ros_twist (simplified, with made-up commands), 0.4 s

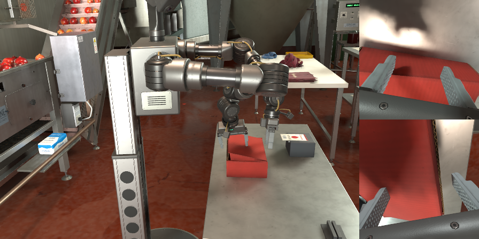R 363 -69 102, 17 32 -93, -98 15 -13, 97. L 521 -49 87, -10 -19 -98, -11 -98 20, 70. Base. Camera 148 -1401 705, -1 94 -34, 100 0 -4

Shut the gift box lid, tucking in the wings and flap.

right_twist: {linear: {x: -0.006, y: 0.002, z: -0.027}, angular: {x: 0.05, y: 0.20, z: 0.00}}
right_gripper: {position: 0.096}
left_twist: {linear: {x: 0.042, y: 0.080, z: 0.036}, angular: {x: -0.50, y: -0.36, z: 0.54}}
left_gripper: {position: 0.060}
cmd_vel: {linear: {x: 0.000, y: 0.000}, angular: {z: 0.000}}
